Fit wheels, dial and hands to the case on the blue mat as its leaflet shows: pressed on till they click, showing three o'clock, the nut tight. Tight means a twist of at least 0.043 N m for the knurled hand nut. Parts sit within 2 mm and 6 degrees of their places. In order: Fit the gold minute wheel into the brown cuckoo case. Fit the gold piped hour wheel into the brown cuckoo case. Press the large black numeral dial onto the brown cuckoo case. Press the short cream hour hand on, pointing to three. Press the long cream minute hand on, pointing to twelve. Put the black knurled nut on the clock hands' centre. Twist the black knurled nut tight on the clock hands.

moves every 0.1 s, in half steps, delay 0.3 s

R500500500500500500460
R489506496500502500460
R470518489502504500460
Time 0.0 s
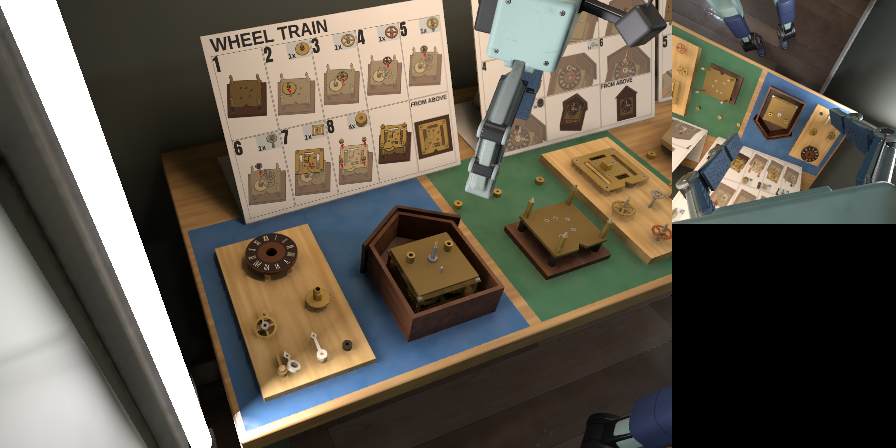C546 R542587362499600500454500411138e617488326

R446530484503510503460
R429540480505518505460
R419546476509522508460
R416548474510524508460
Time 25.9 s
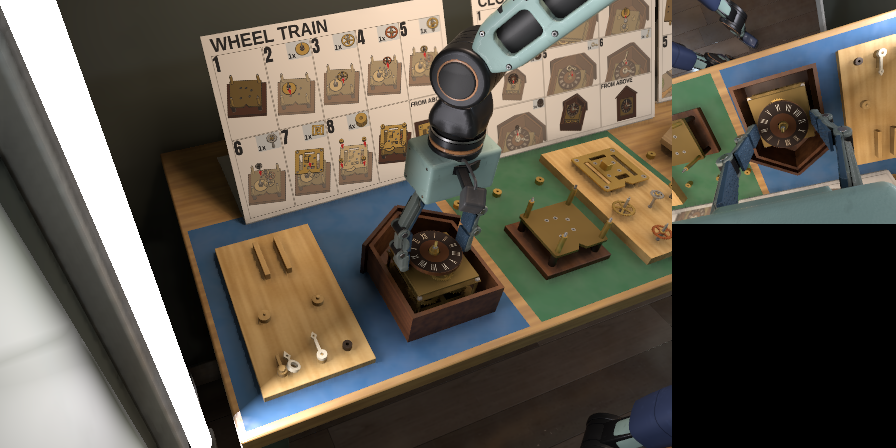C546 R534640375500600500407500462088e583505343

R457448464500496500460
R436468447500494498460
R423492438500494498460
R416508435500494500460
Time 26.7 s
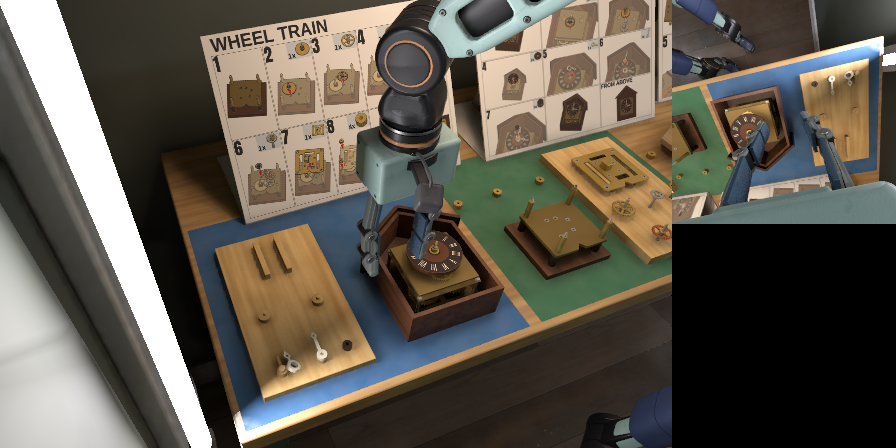C546 R516628361501600500409501458050e580505335

R421530438500494502500
R434550447500494502500
R451568461500496502500
R472568478500496502500
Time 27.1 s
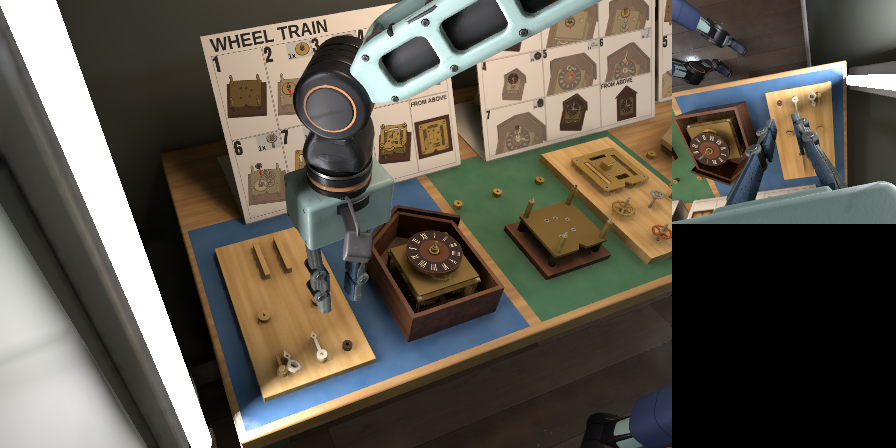C546 R498631347501600500411501454029e569514330

R488554489
R497530497500498502500
R500512502
R500502502
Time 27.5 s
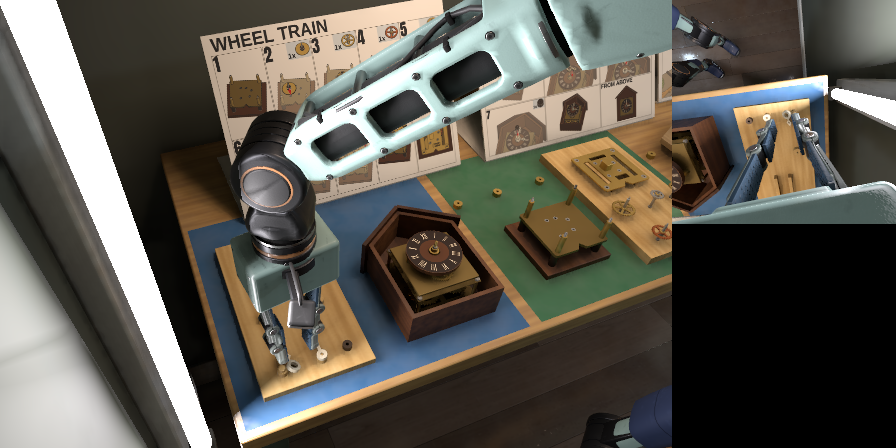C546 R486644338501600500413501451029e558526326

hold
hold
R494500517500500500471
R488500536
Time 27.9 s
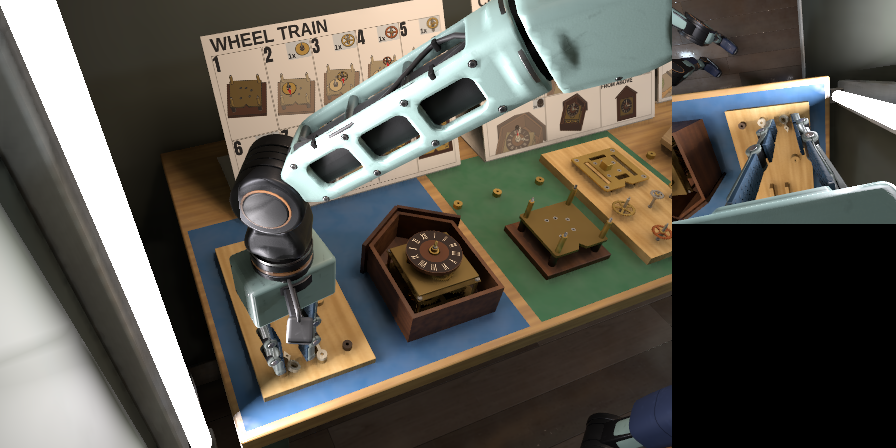C546 R486648338500600500414500450029e557529326

R484506548
R484512546
R490518528
R496524509
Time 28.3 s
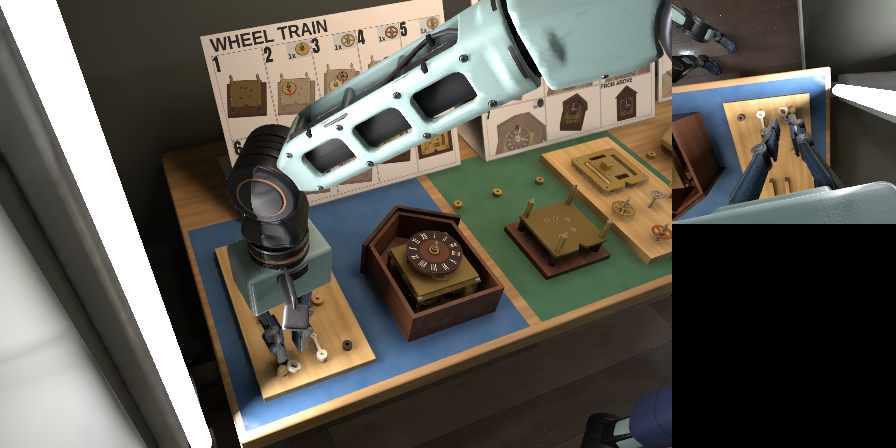C546 R484648343500600500414500450011e556530328

R498522500
R500516500
R500508500
hold
